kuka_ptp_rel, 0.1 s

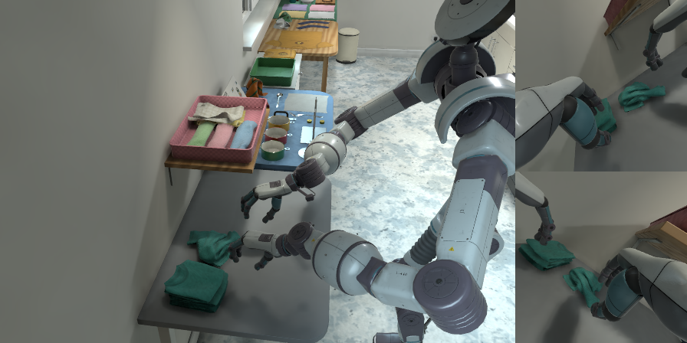R joints 55 28 -73 110 -7 -68 73, 658 71 875, 37 11 -92, 91 17 38, 50, tips 21 23 153, 30 93 155, 5 93 154. L joints 52 67 -70 114 0 -36 79, 651 289 872, 35 -10 -93, -92 16 -37, 50, tips 21 -23 154, 30 -93 155, 6 -93 154. Torso joints 537. Base. Camera 456 1285 1892, 13 -82 -56, -99 -15 -1

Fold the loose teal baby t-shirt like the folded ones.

R: PTP_REL {A1 0.54, A2 0.65, A3 0.17, A4 -1.23, A5 1.67, A6 2.40, A7 -0.78}
R: GRIP(49.8)
L: PTP_REL {A1 1.98, A2 -1.36, A3 -1.25, A4 -1.80, A5 3.26, A6 0.95, A7 -2.80}
L: GRIP(50.0)
